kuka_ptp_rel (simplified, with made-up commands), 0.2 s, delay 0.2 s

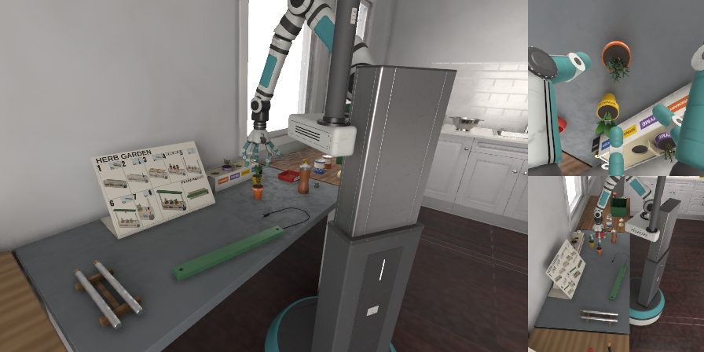R joints -30 37 121 -1 21 5, 435 218 189, 1 0 -100, 90 44 1, 90, tips 0 -53 146, 113 -37 129, 31 43 146, -31 43 147, -113 -37 129. Torso joints 877. Base. Camera -663 626 547, 87 -35 -35, -36 -93 4

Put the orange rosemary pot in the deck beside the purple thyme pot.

PTP_REL {A1 -0.08, A2 3.62, A3 -2.30, A4 -0.77, A5 -1.43, A6 2.46}
GRIP(90.8)
